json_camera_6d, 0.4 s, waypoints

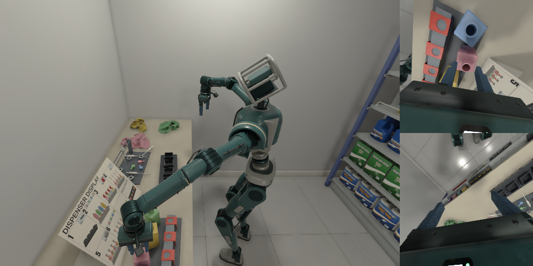R 31 -157 1325, -4 87 50, -39 45 -81, 110. L -225 435 704, -4 87 50, -98 7 -20, 42. Base. Camera 883, 4 -87 -50
{"right": {"position": [0.031, -0.157, 1.325], "rotation": [0.921, 0.223, -0.319, -0.387, 0.448, -0.806], "gripper": 0.110}, "left": {"position": [-0.225, 0.435, 0.704], "rotation": [0.204, 0.495, -0.844, -0.978, 0.068, -0.197], "gripper": 0.042}, "base": [0.000, 0.000, 0.000]}

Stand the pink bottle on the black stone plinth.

{"right": {"position": [0.032, -0.157, 1.326], "rotation": [0.921, 0.223, -0.319, -0.387, 0.448, -0.806], "gripper": 0.110}, "left": {"position": [-0.226, 0.452, 0.714], "rotation": [0.204, 0.495, -0.844, -0.978, 0.066, -0.198], "gripper": 0.042}, "base": [0.000, 0.000, 0.000]}
